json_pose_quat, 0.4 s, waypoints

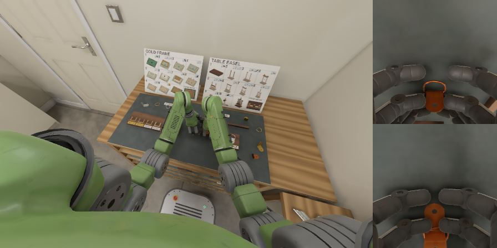R 511 -17 832, 0 -7 -100, -100 -1 0, 8, tips 18 -12 130, 18 12 130, -18 12 130, -18 -12 130. L 510 49 845, 0 -37 -93, 100 1 0, 22, tips 18 20 131, 18 -18 131, -18 -18 130, -18 18 130. Base. Camera 102 18 1506, 54 14 -83, 25 -97 0
{"right": {"position": [0.511, -0.017, 0.832], "rotation": [0.026, 0.711, -0.702, 0.026], "gripper": 0.008, "thumb": [0.018, -0.012, 0.130], "index": [0.018, 0.012, 0.130], "middle": [-0.018, 0.012, 0.130], "ring": [-0.018, -0.012, 0.130]}, "left": {"position": [0.510, 0.049, 0.845], "rotation": [0.135, 0.689, 0.699, -0.135], "gripper": 0.022, "thumb": [0.018, 0.020, 0.131], "index": [0.018, -0.018, 0.131], "middle": [-0.018, -0.018, 0.130], "ring": [-0.018, 0.018, 0.130]}, "base": [0.000, 0.000, 0.000]}

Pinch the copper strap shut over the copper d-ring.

{"right": {"position": [0.507, -0.017, 0.820], "index": [0.018, 0.011, 0.131], "middle": [-0.018, 0.012, 0.131], "ring": [-0.018, -0.012, 0.131]}, "left": {"position": [0.510, 0.043, 0.845], "gripper": 0.009, "thumb": [0.018, 0.014, 0.131], "index": [0.018, -0.010, 0.131], "middle": [-0.018, -0.010, 0.130], "ring": [-0.018, 0.010, 0.130]}}
